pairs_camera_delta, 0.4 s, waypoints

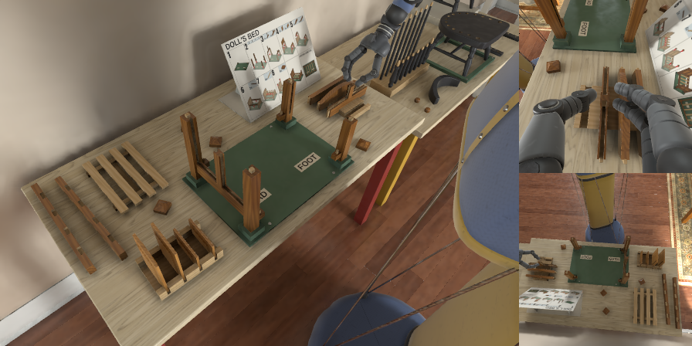R 357 -358 1359, -52 82 26, -67 -57 47, 28, tips 0 -26 177, 15 24 178, -15 24 178. Base. Camera 1694, 2 -64 -77

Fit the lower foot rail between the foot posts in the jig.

position x=-3 y=+26 z=+29 rotation rx=+0.5 ry=+0.0 rz=+0.6 grip=+1 thumb thumb_x=+0 thumb_y=+0 thumb_z=+0 index index_x=+0 index_y=+0 index_z=+0 middle middle_x=+0 middle_y=+0 middle_z=+0 | base forward=+0 left=+0 turn_left=+0.0
